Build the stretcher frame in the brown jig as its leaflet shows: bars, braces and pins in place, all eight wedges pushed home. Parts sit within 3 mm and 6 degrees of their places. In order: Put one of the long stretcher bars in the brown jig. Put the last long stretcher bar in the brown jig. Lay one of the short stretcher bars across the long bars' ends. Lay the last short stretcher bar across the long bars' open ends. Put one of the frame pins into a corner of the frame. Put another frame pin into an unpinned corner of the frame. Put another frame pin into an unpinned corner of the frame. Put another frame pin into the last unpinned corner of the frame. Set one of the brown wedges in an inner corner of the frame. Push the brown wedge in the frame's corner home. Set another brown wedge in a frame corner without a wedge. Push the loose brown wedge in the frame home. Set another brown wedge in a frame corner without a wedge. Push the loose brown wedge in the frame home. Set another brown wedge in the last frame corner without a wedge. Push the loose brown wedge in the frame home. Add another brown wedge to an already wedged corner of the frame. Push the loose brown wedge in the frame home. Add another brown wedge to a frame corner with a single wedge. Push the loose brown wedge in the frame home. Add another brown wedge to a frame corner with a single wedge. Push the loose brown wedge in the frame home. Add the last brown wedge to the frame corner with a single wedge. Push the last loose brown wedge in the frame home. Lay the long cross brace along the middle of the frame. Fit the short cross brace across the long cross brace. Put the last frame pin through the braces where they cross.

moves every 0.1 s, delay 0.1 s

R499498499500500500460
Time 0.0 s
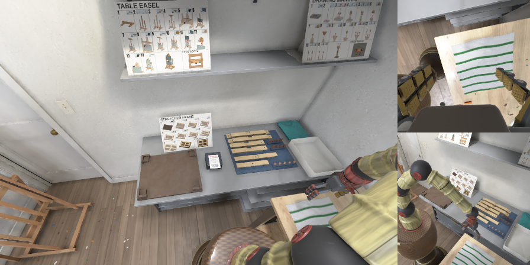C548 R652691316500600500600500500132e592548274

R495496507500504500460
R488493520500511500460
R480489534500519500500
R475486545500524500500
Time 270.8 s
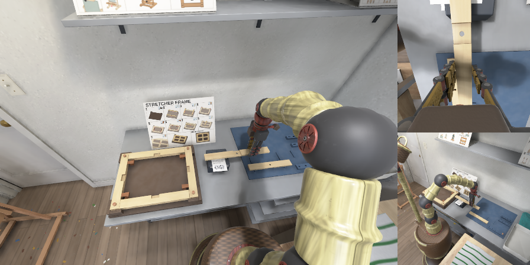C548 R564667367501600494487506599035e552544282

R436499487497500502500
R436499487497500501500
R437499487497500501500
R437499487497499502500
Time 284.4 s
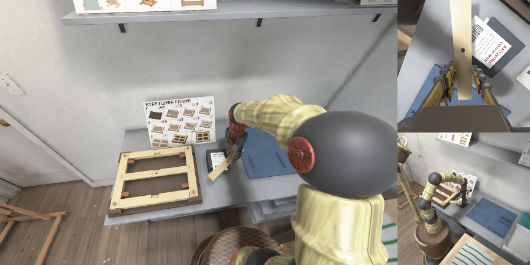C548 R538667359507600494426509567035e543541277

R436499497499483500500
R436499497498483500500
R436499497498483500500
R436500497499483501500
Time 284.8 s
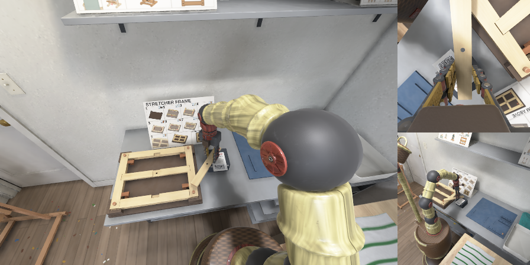C548 R514667358510599494413512548035e536542280

R435501496499483500500
R435501496499483500500
R435502497499483500500
R436502497499483500500
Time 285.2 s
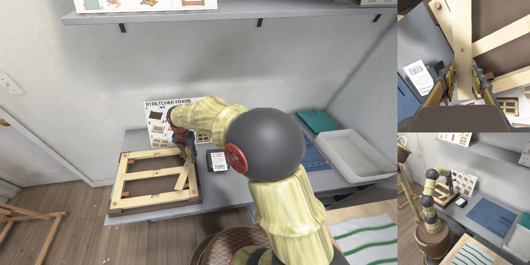C548 R486668357514599495404515524035e524545284

R436503497499483500500
R437504497500484500500
R441507497500485499500
R448510497500486500500
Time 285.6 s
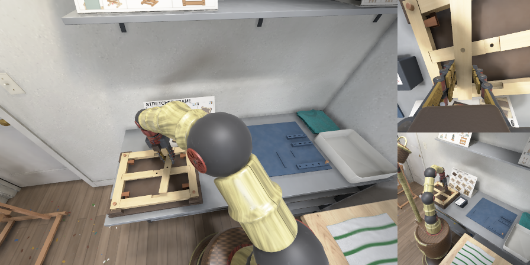C548 R455670355517598498402517497035e505554290

R467516498500491501500
R487518499500496501500
R498511499
R501502500
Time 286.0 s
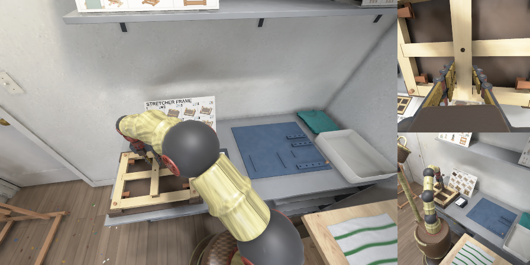C548 R443676355519598500403518486035e499559292

hold
hold
R500499499
hold
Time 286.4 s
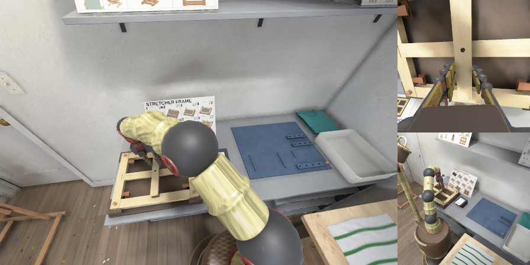C548 R443677355518598500403518486035e498559292

hold
R502498499
hold
hold
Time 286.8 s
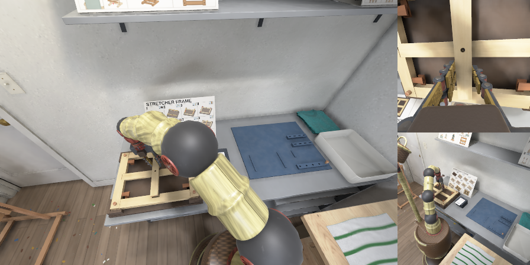C548 R443677355518598500403518486035e498559292

hold
R502500499
R503502498501499500500
R503503499
R502502499
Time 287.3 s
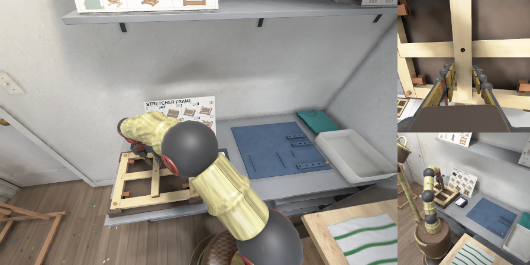C548 R443678355518598501403518485035e498559292

R501501501
R500499502
hold
R501499499501500501500
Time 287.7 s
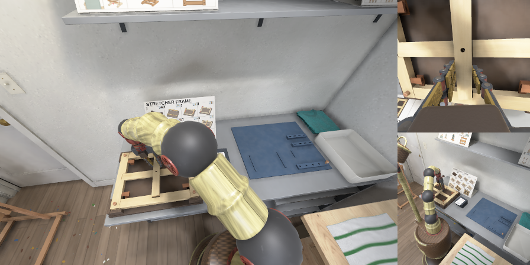C548 R443679355518598501403518485035e498560292

R501499499502500501500
R501499499502500500500
R499499499
R499499498500500501500
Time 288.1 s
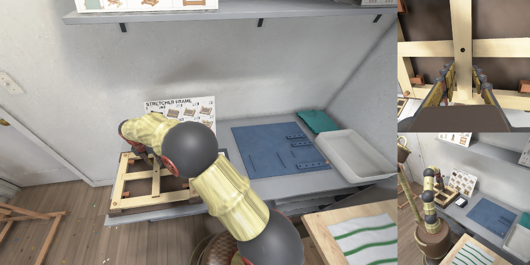C548 R443680356518598503403518485035e498560292

R500499498500500505500
R502499499499500509500
R504499499498500510500
R504500499497500507500
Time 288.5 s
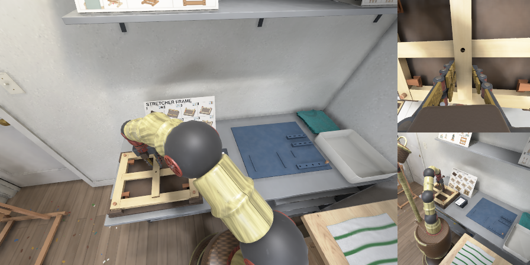C548 R443680355509600502402509485035e502557291

R503501499497500504500
R502501499
R502501499500500502500
R502501499501500503500
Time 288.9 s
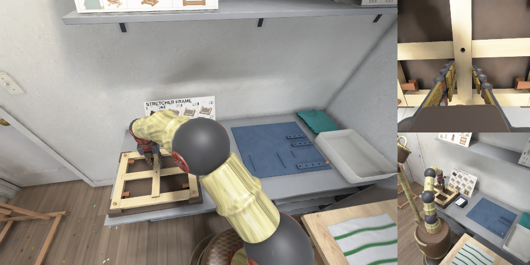C548 R444682355503600499401503485035e504557292

R502500499501500503500
R502501499501500501500
hold
hold
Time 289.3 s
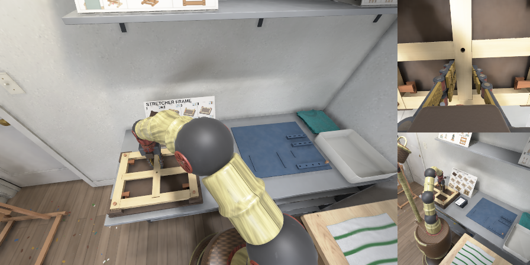C548 R444682355500600500401500486035e505556291

hold
R501500499500500500510
R501500499500500500509
hold
R501499499
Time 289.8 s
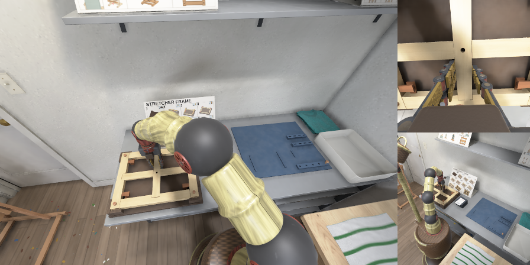C548 R444683355500600500401500486036e505557291

hold
hold
R501490499
R502477499
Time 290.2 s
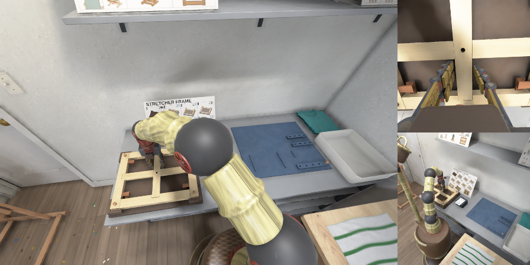C548 R444683355500600500401500486045e505556291

R511467500500503500500
R526466500500509500500
R542470500500515500500
R554472501500520500500
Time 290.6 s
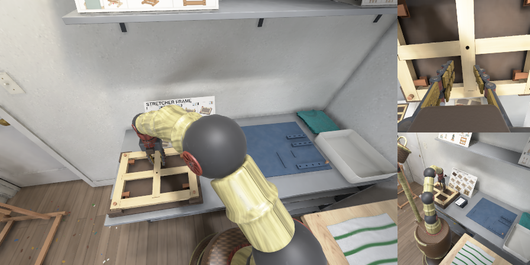C548 R452670355500600500400500495044e514549285

R560474502500522500500
R562477502500523499500
R563480502500524499500
R563483502500524499500
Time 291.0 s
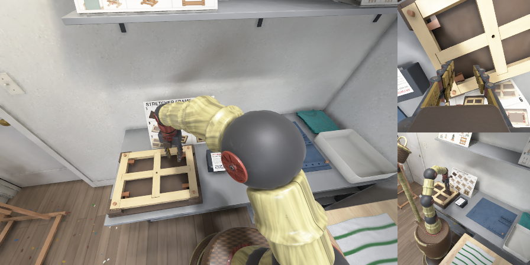C548 R477660357499600501404499528044e529541277

R565487501499524499500
R566490501499524499500
R566492502500524498500
R566494502500524498500
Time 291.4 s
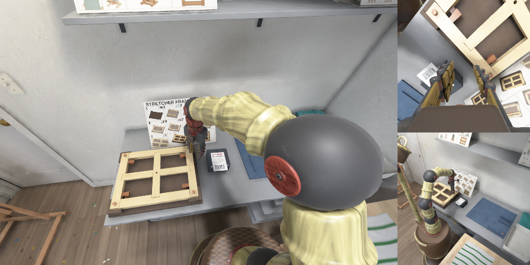C548 R504655358499600500420499560044e540537270

R566496502500524499500
R567498502500525499500
R567499502500525498500
R567499502500524498500
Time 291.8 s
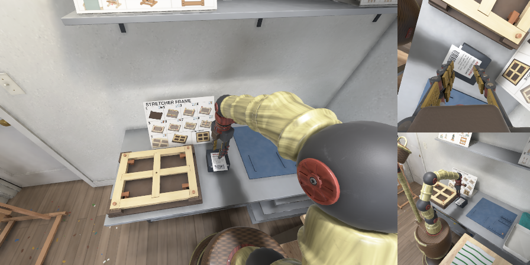C548 R529654359499600500443499582044e545536268

R566498502500524498500
R566498501500525499500
R567499501500525499500
R568499502500524498500
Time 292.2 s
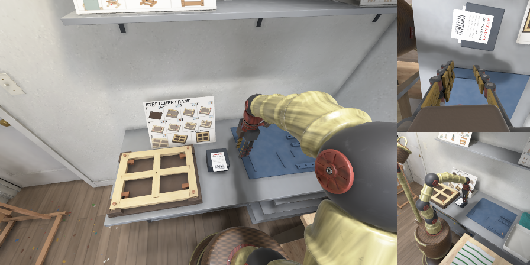C548 R560654360499600500481499598044e552536268

R567499503499524498500
R566499502499525498500
R567500502500525498500
R567499502500524499500
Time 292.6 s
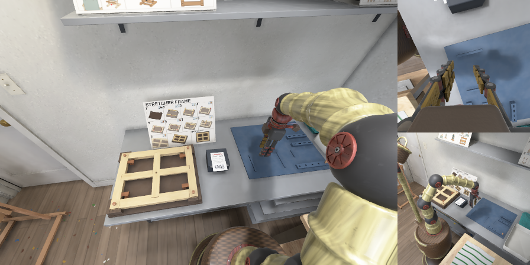C548 R589654361499600499518501598044e560538274

R566500501500524499500
R566501502500524498500
R566502502500525498500
R565504502500525498500
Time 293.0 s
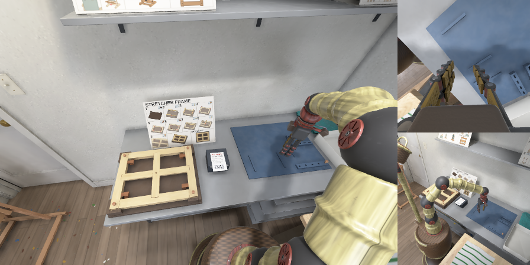C548 R613655362499600500548501588044e568541280

R565507502500524498500
R565510502500524498500
R564514501500524499500
R562518501501523499500
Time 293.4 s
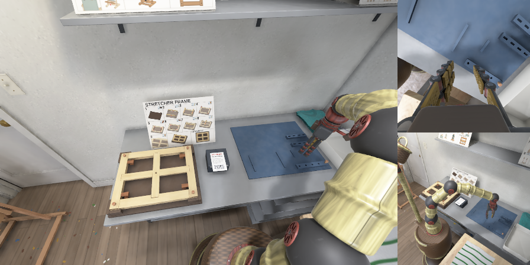C548 R642658363499600499576501565044e583548288

R561522502501523498500
R559526501500523498500
R556528501500521498500
R553528502501520498500
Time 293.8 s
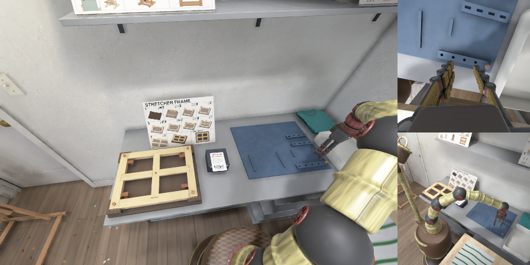C548 R671669364499600499595502531044e604564297

R541526501501516498500
R522524500501509498500
R507517500
R500508500
